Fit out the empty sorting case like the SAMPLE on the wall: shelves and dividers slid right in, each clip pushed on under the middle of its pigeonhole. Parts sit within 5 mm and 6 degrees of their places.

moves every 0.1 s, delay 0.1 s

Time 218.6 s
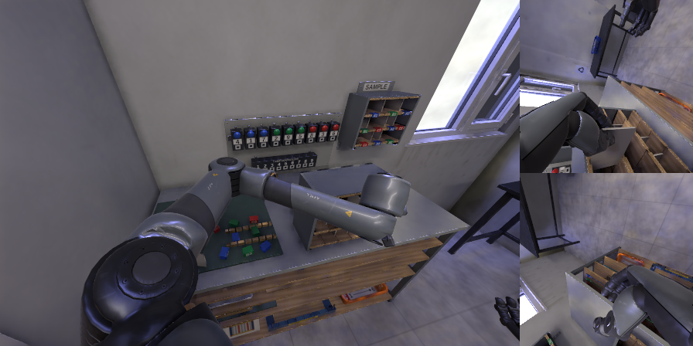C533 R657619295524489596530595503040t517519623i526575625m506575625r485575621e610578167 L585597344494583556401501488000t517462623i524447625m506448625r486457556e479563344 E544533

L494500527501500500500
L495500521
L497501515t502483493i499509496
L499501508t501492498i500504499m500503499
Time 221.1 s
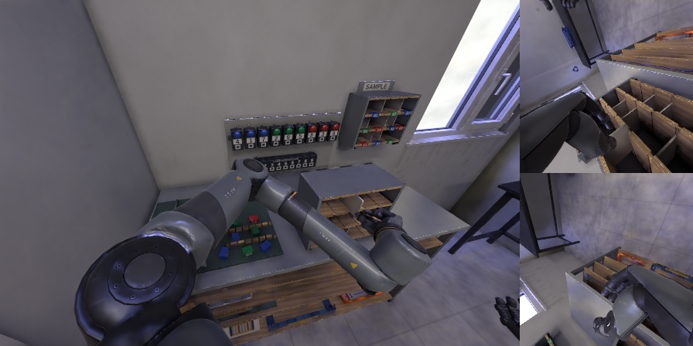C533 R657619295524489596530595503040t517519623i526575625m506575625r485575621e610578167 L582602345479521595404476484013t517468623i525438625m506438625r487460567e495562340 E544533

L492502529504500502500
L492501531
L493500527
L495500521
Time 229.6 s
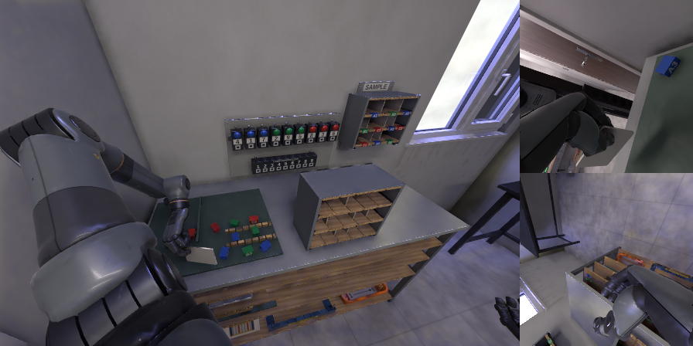C533 R657619295524489596530595503040t517519623i526575625m506575625r485575621e610578168 L441635339543587476522516596000t517461623i524446624m506446624r487459558e417528318 E544533

L561506493480492491500
L561499491485489495500
L561495491488486498500
L561493492489483499500
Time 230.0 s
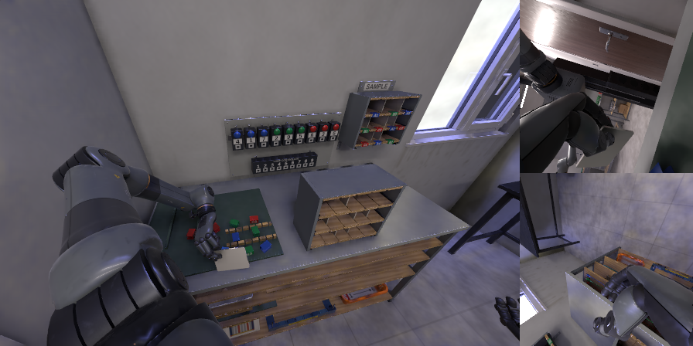C533 R657619295524489596530595503040t517519623i526575625m506575625r485575621e610578167 L469636334556572460513540590000t517461623i524446624m506446624r487458557e417548324 E544533

L560492492490482500500
L560491492491481501500
L559490493493480501500
L560488492493479502500e503501502
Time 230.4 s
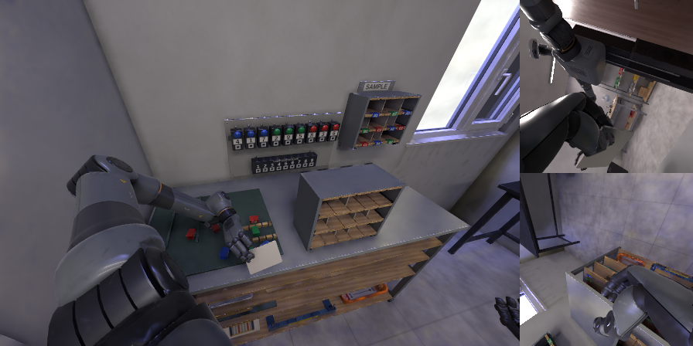C533 R657619295524489596530595503040t517519623i526575625m506575625r485575621e610578167 L495632331566567465489554584000t517461623i524446624m506446624r487458557e418553326 E544533

L560488492493479503500e504501503
L560488492494479504500e504501503
L559487493494479504500
L559486493494479505500
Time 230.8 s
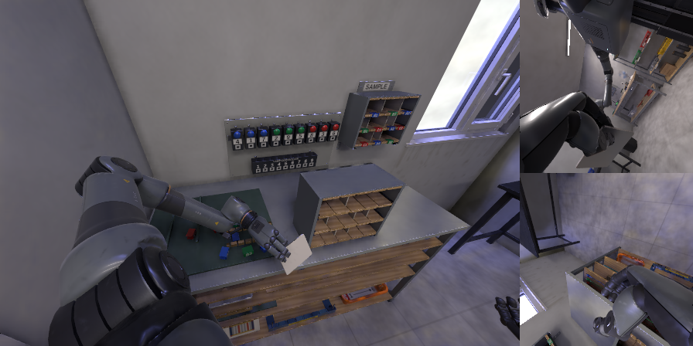C533 R657618295524489596530595503040t517519623i526575625m506575625r485575621e610578167 L525626328571568480460562568000t517461623i524446624m506446624r487458557e420555328 E544533

L560486492495479505500
L561486493495478505500
L561486493495478506500
L560486494496478507500
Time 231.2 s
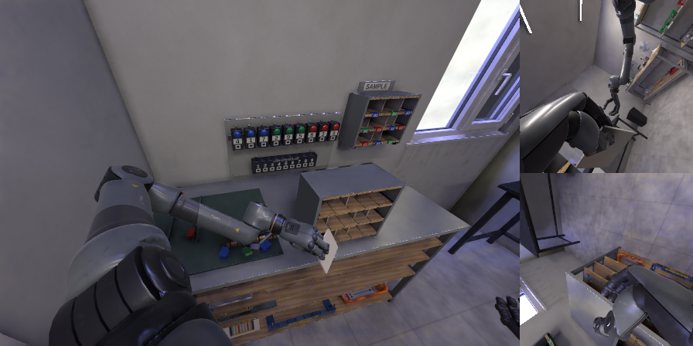C533 R657618295524489596530595503040t517519623i526575625m506575625r485575621e610577167 L552620325569573495437563545000t517461623i524446624m506446624r487458557e425565331 E544533

L560485494496479507500
L560484495496479508500
L560484497497478509500
L560483498498479509500t503484494i499511496m500507497r500499500e569551494
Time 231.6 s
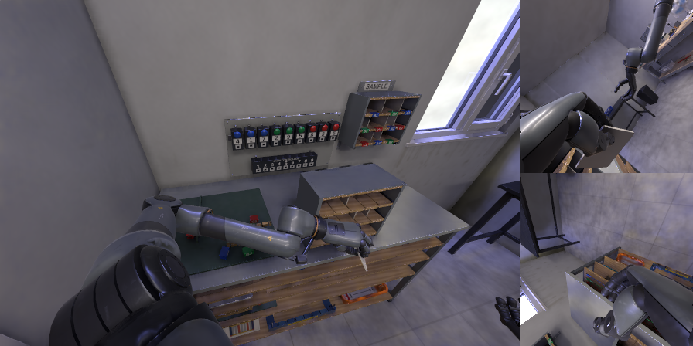C533 R657618295524489596530595503040t517519623i526575625m506575625r485575621e610577167 L579613323558581509419556519000t517461623i524446624m506446624r487458557e443592330 E544533

L561482499498480510500
L562480501499480514500
L560478504500481518500
L553475511502486524500
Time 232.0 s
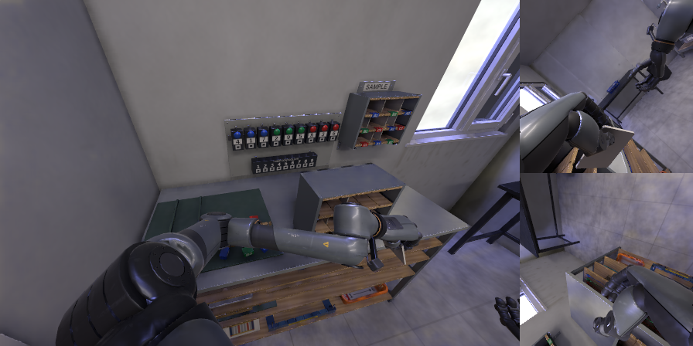C533 R657619295524489596530595503040t517519623i526575625m506575625r485575621e610578167 L604606324537591520408539493000t517462623i524446624m506447624r486457557e480597331 E544533

L545472519504491529500
L529476526504496525500
L514482531503498517500
L502491528502499509500
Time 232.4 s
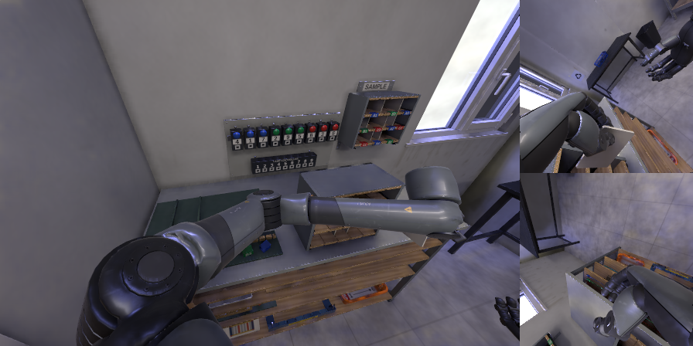C533 R657619295524489596530595503040t517519623i526575625m506575625r485575621e609578168 L617597333503597525401507486000t517462623i524446624m506447624r486457557e503580331 E544533

L496496519501499503500
L496499510
hold
hold
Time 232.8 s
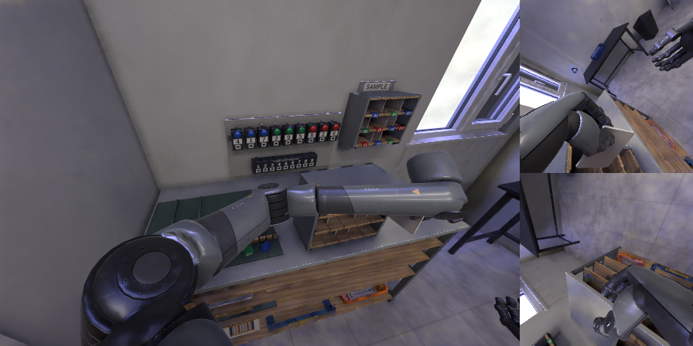C533 R657619295524489596531595503040t517519623i526575625m506575625r485575621e610578167 L617596339498597526401502485000t517462623i524446624m506447624r486457557e508574330 E544533

hold
hold
L499499502501500499500
L499499503502499498500
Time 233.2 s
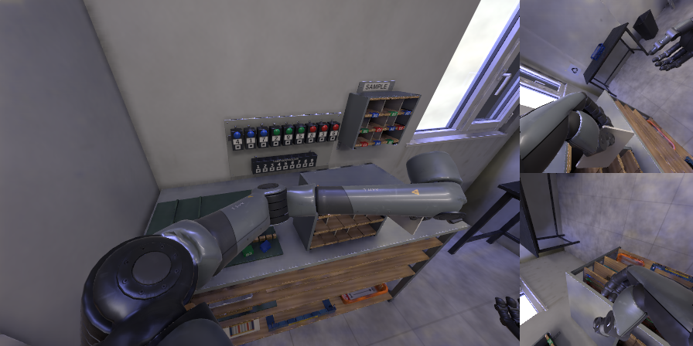C533 R657619295524489596530595503040t517519623i526575625m506575625r485575621e610578167 L617596339498596526401502485000t517462623i524446624m506447624r486457557e507574330 E544533

L500500504503499497500
L500500504503499497500
L499500505
L498500505
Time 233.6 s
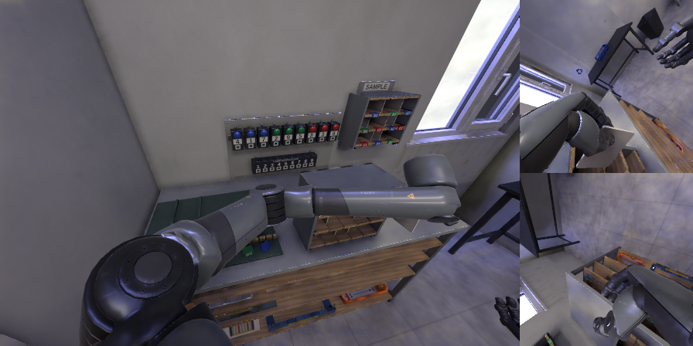C533 R657619295524489596530595503040t517519623i526575625m506575625r485575621e610578167 L617596342502595530402507484000t517462623i524446624m506447624r486457557e505575331 E544533

L498500505
L499499505
L499498504
L499497502i499511495m500506497
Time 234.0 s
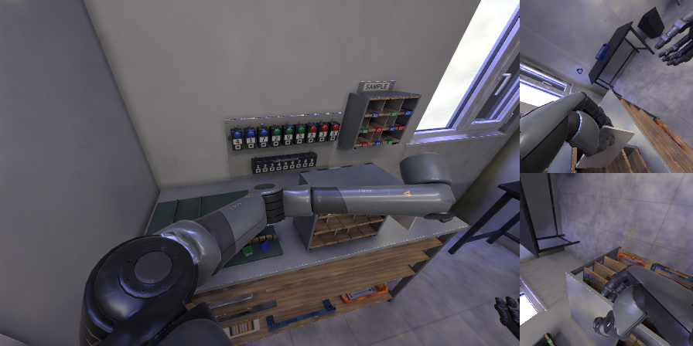C533 R657619295524489596530595503040t517519623i526575625m506575625r485575621e610578167 L616595344502595530402507484000t517462623i524446624m506447624r486457557e505575331 E544533

L499498502501500500500
L499500502
L499502503502500501500
L499503504503500501500
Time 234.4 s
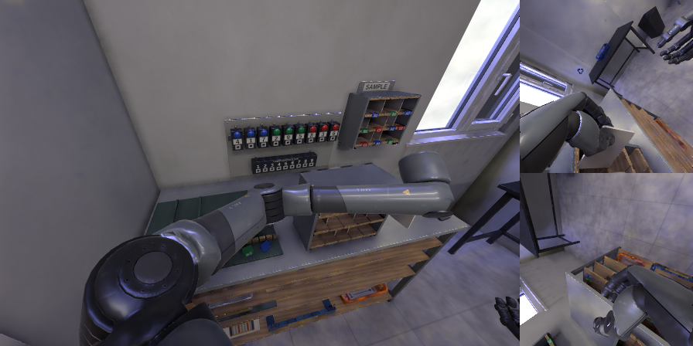C533 R657619295524489596530595503040t517519623i526575625m506575625r485575621e610578167 L616595345502595531402507484000t517462623i524446624m506447624r486457557e505575332 E544533

L500503503504500501500
L499503503503500501500
L499502502502500500500
hold
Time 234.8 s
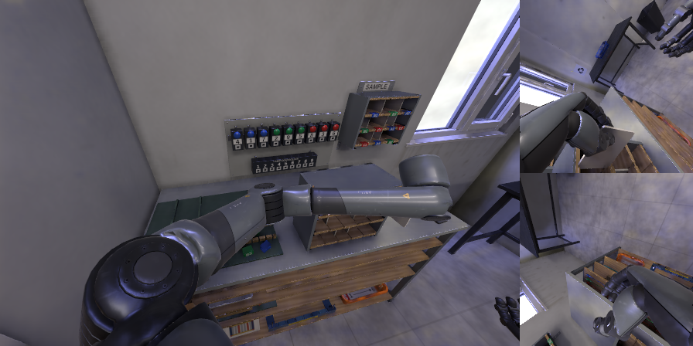C533 R657619295524489596530595503040t517519623i526575625m506575625r485575621e610578167 L616596346500594535401506484000t517462623i524446624m506447624r486457557e505575332 E544533

hold
hold
L499500504
L498500509
L497500515
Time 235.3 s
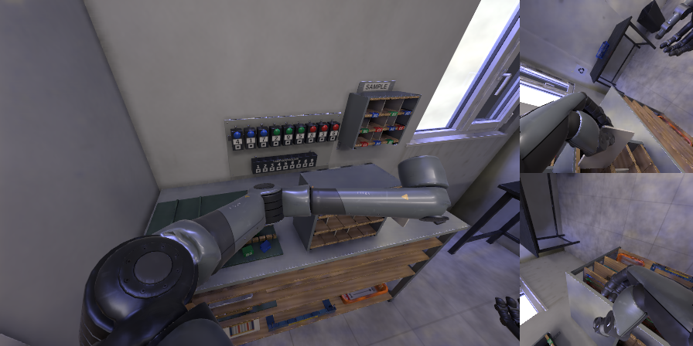C533 R657619295524489596530595503040t517519623i526575625m506575625r485575621e610578167 L616597347500593536401507484000t517462623i524446624m506447624r486457557e504575332 E544533

L495500520501500500500
L495500522
L495501521501500500500
L496500517
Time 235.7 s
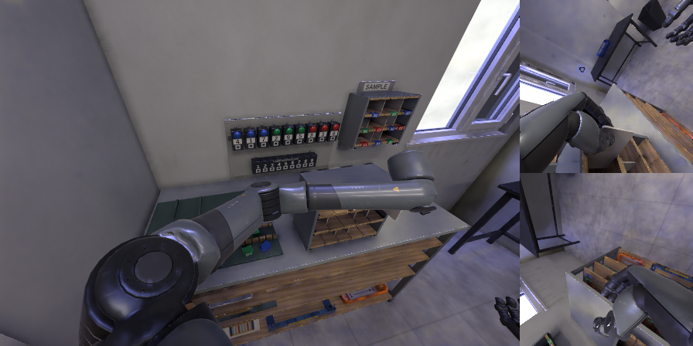C533 R657619295524489596530595503040t517519623i526575625m506575625r485575621e610578167 L614597355500593536401507484000t517462623i524446624m506447624r486457557e502575333 E544533

L498500511t502487495i499509496m500504498
L499499505t501496499i500503499m500501500
Lt500501500i500499500m500499500
Lt500501500i500499500m500499500
